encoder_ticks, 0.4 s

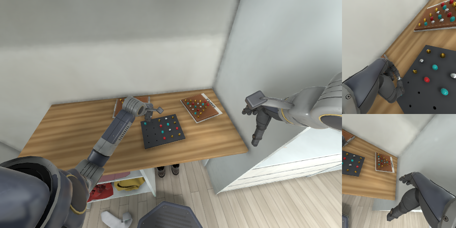R joints 58 94 -56 127 80 -100 64, 389 -181 297, 0 0 -100, 100 2 0, 96, tips 15 -12 123, 21 106 124, 4 106 125, -13 107 122, -28 104 102. L joints 45 35 -59 94 17 -76 22, 553 226 43, 0 0 -100, -100 -6 0, 1, tips 18 -34 106, 19 -57 107, 6 -43 69, -10 -40 61, -21 -39 55. Torso joints 561. Base. Camera 110 15 620, 65 13 -75, 19 -98 0
2706,3119,1415,3497,2954,905,2780,96,15,-12,123,21,106,124,4,106,125,-13,107,122,-28,104,102,2565,2447,1381,3115,2244,1179,2303,1,18,-34,106,19,-57,107,6,-43,69,-10,-40,61,-21,-39,55,561,0,0,2048

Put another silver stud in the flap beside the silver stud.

2706,3119,1416,3497,2954,905,2779,96,15,-12,123,21,106,124,4,106,125,-13,107,122,-28,104,102,2499,2562,1447,3016,2231,1132,2429,0,19,-44,100,21,-48,103,6,-43,64,-10,-41,57,-21,-40,52,561,0,0,2048
